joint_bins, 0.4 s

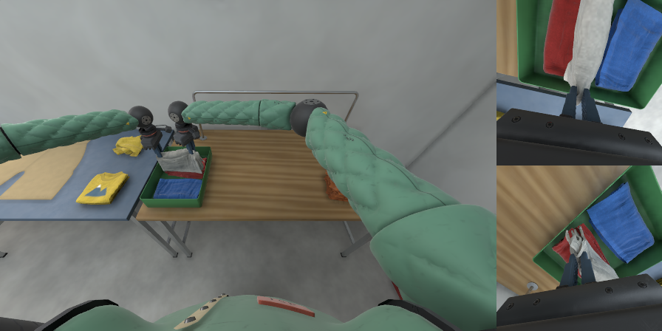R joints 83 -1 -95 75 -96 83 -165, 769 285 179, 0 0 -100, -88 47 0, 8. L joints 86 63 -100 100 -95 76 -51, 766 451 160, 0 0 -100, -100 -3 0, 11. Torso joints 772. Base. Head 0 46. Camera 147 8 731, 69 0 -73, 0 -100 1

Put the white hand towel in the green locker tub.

124 129 124 134 125 125 127 12 123 132 127 134 123 123 132 18 128 128 128 128 128 128
